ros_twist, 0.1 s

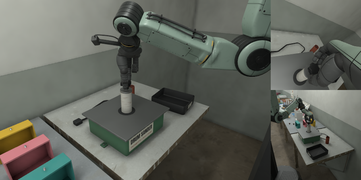R 352 304 134, 0 0 -100, 95 -32 0, 46, tips 20 23 149, 31 89 150, 8 89 149, -13 49 80. Base. Camera -268 475 404, 85 -29 -43, -32 -95 0

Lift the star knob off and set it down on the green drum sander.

twist: {linear: {x: -0.009, y: -0.003, z: 0.004}, angular: {x: 0.00, y: -0.01, z: -1.11}}
gripper: {position: 0.046}
thumb: {thumb_x: 0.000, thumb_y: 0.000, thumb_z: 0.000}
index: {index_x: 0.000, index_y: 0.000, index_z: 0.000}
middle: {middle_x: 0.000, middle_y: 0.000, middle_z: 0.000}
ring: {ring_x: 0.000, ring_y: 0.000, ring_z: 0.000}
cmd_vel: {linear: {x: 0.000, y: 0.000}, angular: {z: 0.00}}
